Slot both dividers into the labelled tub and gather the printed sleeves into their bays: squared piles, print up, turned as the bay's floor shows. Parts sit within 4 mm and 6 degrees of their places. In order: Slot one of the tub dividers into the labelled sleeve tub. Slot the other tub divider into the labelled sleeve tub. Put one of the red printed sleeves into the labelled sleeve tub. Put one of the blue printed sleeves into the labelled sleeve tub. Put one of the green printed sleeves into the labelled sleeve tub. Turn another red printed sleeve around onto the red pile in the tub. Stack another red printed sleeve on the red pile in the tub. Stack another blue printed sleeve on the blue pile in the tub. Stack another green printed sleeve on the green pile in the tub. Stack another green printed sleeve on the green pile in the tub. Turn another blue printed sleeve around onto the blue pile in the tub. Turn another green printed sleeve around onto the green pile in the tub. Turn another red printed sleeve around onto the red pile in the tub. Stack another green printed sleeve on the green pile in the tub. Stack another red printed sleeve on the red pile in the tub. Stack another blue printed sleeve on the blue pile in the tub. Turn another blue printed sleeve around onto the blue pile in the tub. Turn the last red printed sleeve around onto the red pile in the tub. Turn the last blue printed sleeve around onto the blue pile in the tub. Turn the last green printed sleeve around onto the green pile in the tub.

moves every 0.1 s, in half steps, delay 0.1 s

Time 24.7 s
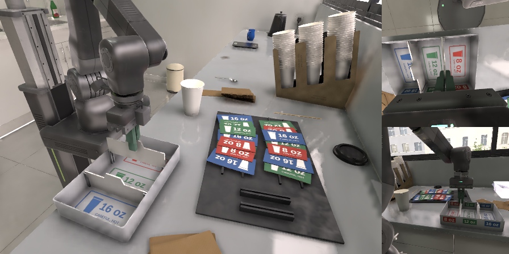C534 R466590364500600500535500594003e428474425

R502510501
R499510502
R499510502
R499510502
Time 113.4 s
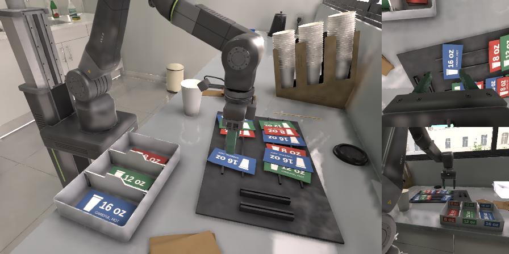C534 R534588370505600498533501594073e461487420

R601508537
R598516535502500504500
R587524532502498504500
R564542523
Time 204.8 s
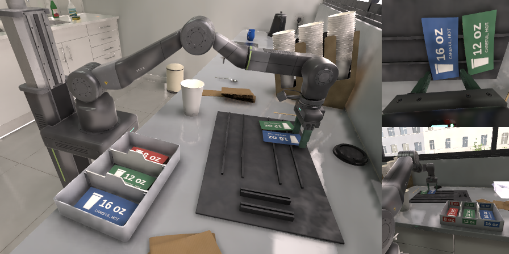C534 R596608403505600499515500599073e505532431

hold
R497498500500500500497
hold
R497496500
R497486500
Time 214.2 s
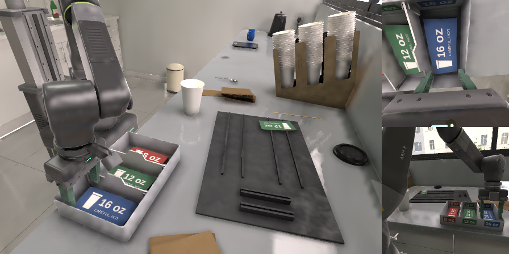C534 R442599336485599506465500406064e432482401

R531434525498462499500
R559452542500440497500
R579478555500432497500
R588498560500430497500
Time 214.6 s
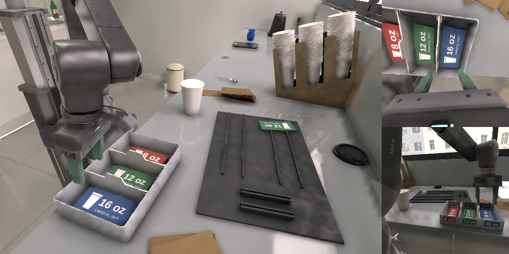C534 R449585341485599501490500401064e430477413

R590506564501430496500
R591504565501430496500
R591504565503430497500
R591504563503430497500
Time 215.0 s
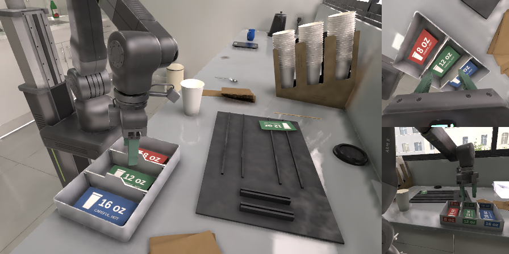C534 R469585354488599494542499409064e433476422

R591506563503430497500
R590506564503430497500
R591506563504430498500
R591504563504430498500
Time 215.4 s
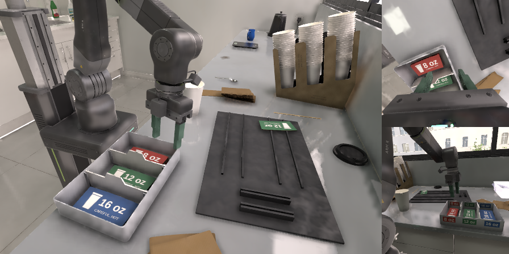C534 R489587368494599491583500444064e438476427

R592504564505430497500
R591504563504432498500
R591504563504432498500
R591504563506430499500
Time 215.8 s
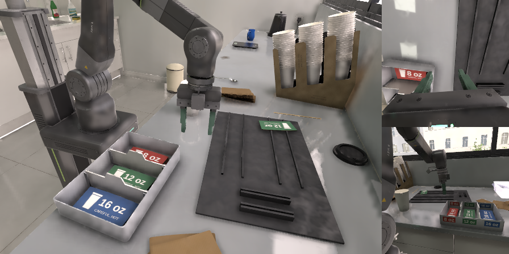C534 R507587381499600492599500488064e445478430

R589504561504430501500
R589504561503430500503
R591504563503430500500
R589504561504430501500
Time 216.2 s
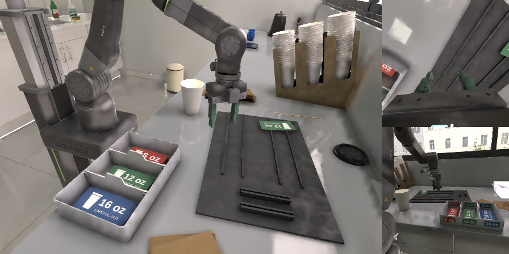C534 R529589396502600495589501547064e456482433

R588504563503430503500
R588504563502430501500
R588504563502430501500
R588506560503432503500
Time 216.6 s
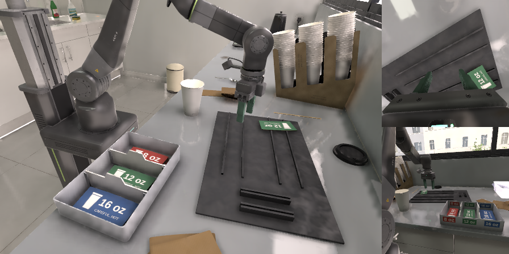C534 R547590408502600498558501582067e470489437

R585516558502434501500
R571530549502444501500
R548546533500468500500
R526556518500488500500
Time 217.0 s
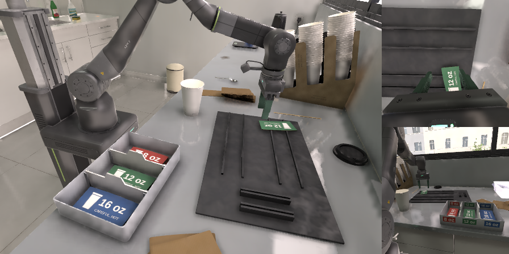C534 R568594423500600500506500600067e484501442

R509550508
R502538501
hold
R497504500
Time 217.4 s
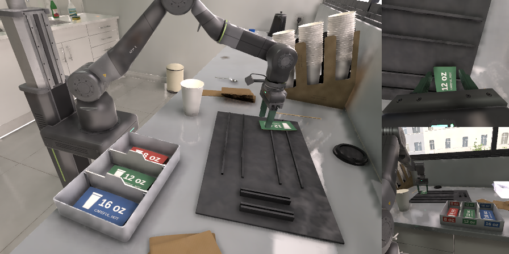C534 R572604425500600500500500600067e490507443

hold
hold
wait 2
R495498496
hold
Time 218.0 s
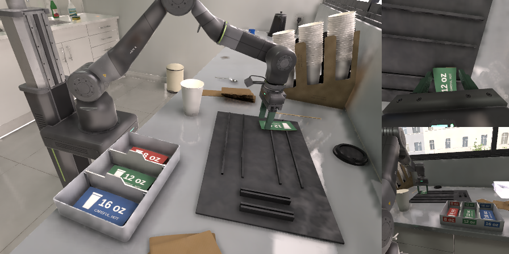C534 R572606425500600500500500600067e490507443

hold
R498498499
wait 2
R497502500
R497508500
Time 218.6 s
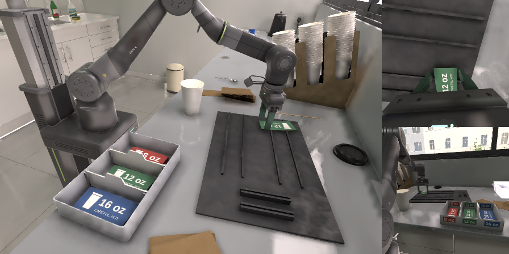C534 R572606425500600500500500600067e490507443

R497510500
R498510499500500500497
R498506499
hold
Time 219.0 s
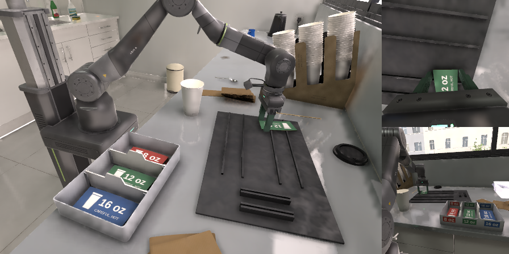C534 R571608425500600500500500600067e490508443

hold
R497498500500500500497
hold
R500498500501500498497
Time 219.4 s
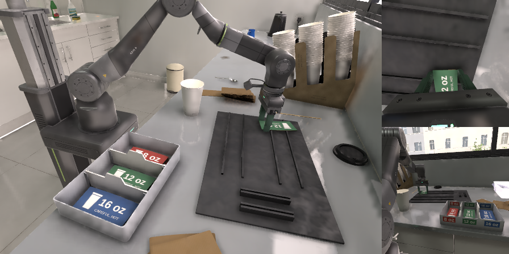C534 R571608425500600500500500600062e491508443

hold
hold
R497488500
R497476500
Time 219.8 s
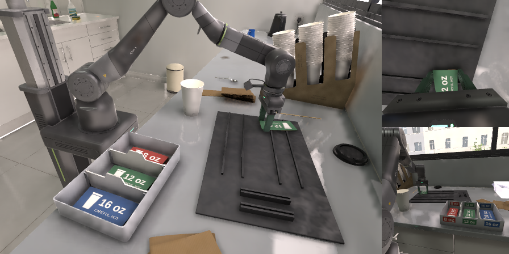C534 R572608425500600500500500600062e490508443

R496452499500510500500
R493430497499526502500
R475422483499546502500
R453430465502568501500
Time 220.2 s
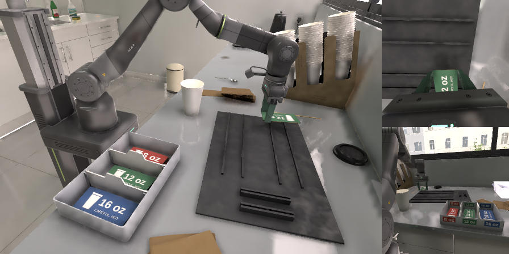C534 R571596424500600500514500599062e487504443

R434450447502578501500
R421474439502580501500
R415490437502582501500
R416496435502582501500
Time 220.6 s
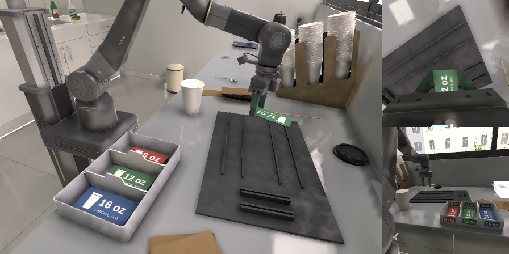C534 R556587413499600501567500574062e476494438

R416498435503580503500
R415498437503580503500
R415496437502582501500
R415496437502582501500
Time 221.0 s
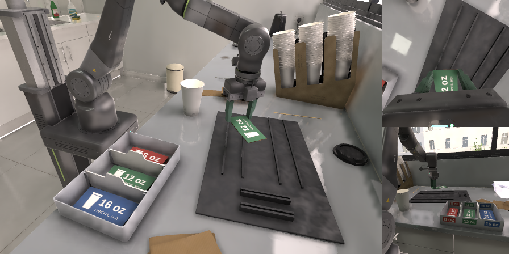C534 R538587398500600504598499521062e464487432

R416496435502580501500
R416496435502580501500
R416496438501580498500
R416496438501580498500
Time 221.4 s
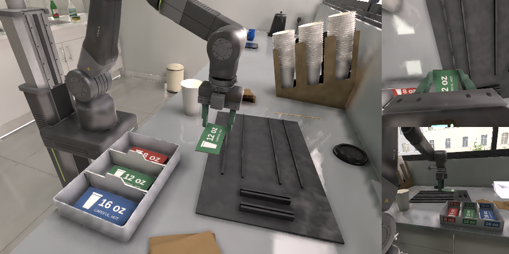C534 R519587384502600505592500460062e453481427

R416496438501582498500
R418496437501582498500
R416496438500580500500
R416496438500580500500
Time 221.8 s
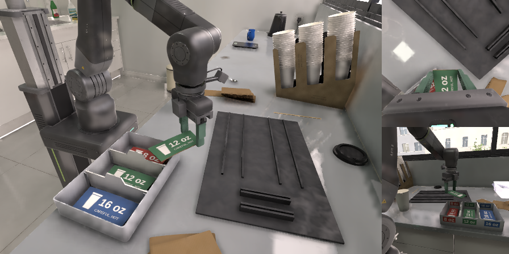C534 R501586370507600504551500414062e443478423

R416498438501580498500
R416496438500580497500
R421502442498576499500
R430508449500568500500
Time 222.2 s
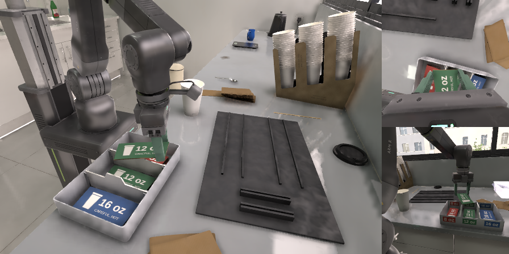C534 R483586356509600499492500400062e435476421

R452520464500546500500
R472532480499518502500
R489538494
R497536500
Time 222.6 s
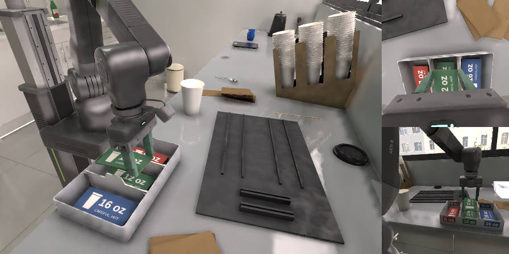C534 R474590349509600497464501407062e433477416

R499524502
hold
hold
hold
hold
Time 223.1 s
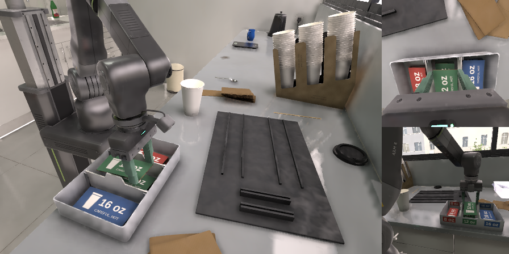C534 R473596348508600497465500406062e435478414

R500498503
R502498504
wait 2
R500510503498502499500
R500520503500504497500
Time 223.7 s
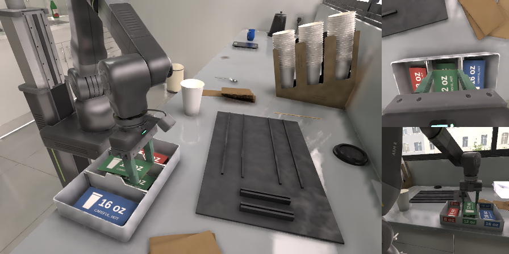C534 R474596349508600497465500406062e435478414

R499530502500504497500
R499534502
R500530503
R500518503500500500504
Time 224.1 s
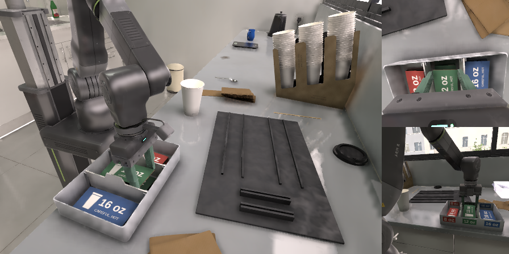C534 R474602349510599496463500407062e438480411

R499508502
hold
hold
hold
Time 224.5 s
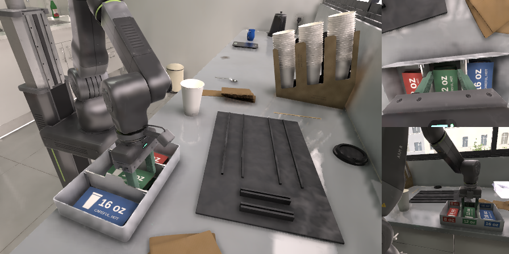C534 R474605349510599497463500407062e439481410

hold
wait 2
R499482502
R499462502
R499442504
